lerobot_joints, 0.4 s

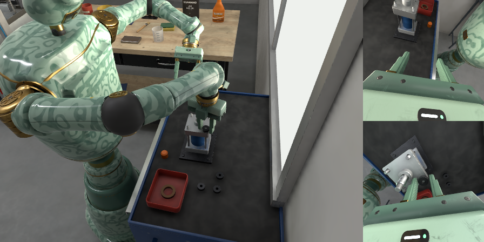R joints 110 10 -111 81 -98 90 146, 488 -27 144, -1 0 -100, 96 -29 -1, 30. L joints 70 80 -74 119 146 -68 133, 363 225 152, -1 -77 -64, -100 0 1, 70. Torso joints 419. Base. Camera 575 -636 795, -19 68 -71, 97 22 -5
{"right_j1.pos": 109.6, "right_j2.pos": 10.4, "right_j3.pos": -110.6, "right_j4.pos": 81.1, "right_j5.pos": -97.7, "right_j6.pos": 90.4, "right_j7.pos": 145.7, "right_grip.pos": 28, "left_j1.pos": 69.9, "left_j2.pos": 79.6, "left_j3.pos": -74.1, "left_j4.pos": 119.2, "left_j5.pos": 146.1, "left_j6.pos": -68.2, "left_j7.pos": 133.0, "left_grip.pos": 64, "t1.pos": 418.6, "forward.pos": 0.0, "left.pos": 0.0, "turn_left.pos": 0.0}

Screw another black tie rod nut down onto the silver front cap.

{"right_j1.pos": 112.1, "right_j2.pos": 12.0, "right_j3.pos": -111.7, "right_j4.pos": 79.1, "right_j5.pos": -95.8, "right_j6.pos": 92.2, "right_j7.pos": 108.5, "right_grip.pos": 28, "left_j1.pos": 69.9, "left_j2.pos": 79.5, "left_j3.pos": -74.1, "left_j4.pos": 119.1, "left_j5.pos": 146.1, "left_j6.pos": -68.2, "left_j7.pos": 133.1, "left_grip.pos": 64, "t1.pos": 418.7, "forward.pos": 0.0, "left.pos": 0.1, "turn_left.pos": 0.0}
